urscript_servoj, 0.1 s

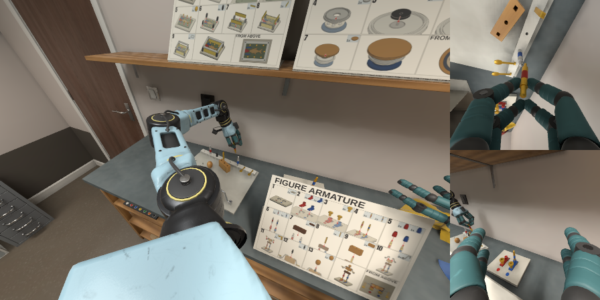R joints 68 -2 -53 41 -54 45 -168, 642 164 338, 21 98 -8, 98 -21 0, 112, tips 19 -66 131, 19 66 131, -19 66 131, -19 -66 131. L joints 95 106 -103 68 -65 69 18, 337 685 181, 42 -14 -90, 45 89 7, 4, tips 18 9 131, 19 -12 132, -19 -5 130, -19 5 130. Torso joints 802. Base. Head 72 38. Camera 78 86 655, 24 75 -62, 95 -30 0
servoj([1.1924, -0.0294, -0.9290, 0.7229, -0.9427, 0.7930, -2.9238]) # right
rq_move(0) # right
set_thumb([0.019, -0.066, 0.131]) # right
set_index([0.019, 0.066, 0.131]) # right
set_middle([-0.019, 0.066, 0.131]) # right
set_ring([-0.019, -0.066, 0.131]) # right
servoj([1.6616, 1.8523, -1.7913, 1.1940, -1.1420, 1.1959, 0.3217]) # left
rq_move(245) # left
set_thumb([0.018, 0.009, 0.131]) # left
set_index([0.019, -0.012, 0.132]) # left
set_middle([-0.019, -0.005, 0.130]) # left
set_ring([-0.019, 0.005, 0.130]) # left
set_torso([0.802])
set_base([0.000, 0.000, 0.0000])
set_head([1.2645, 0.6685])

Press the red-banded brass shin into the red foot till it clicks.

servoj([1.1930, -0.0300, -0.9295, 0.7218, -0.9431, 0.7925, -2.9231]) # right
servoj([1.6299, 1.7865, -1.7156, 1.3151, -1.2231, 1.2176, 0.4670]) # left
rq_move(255) # left
set_thumb([0.018, -0.015, 0.117]) # left
set_index([0.019, 0.025, 0.107]) # left
set_middle([-0.019, 0.025, 0.108]) # left
set_ring([-0.019, -0.025, 0.108]) # left
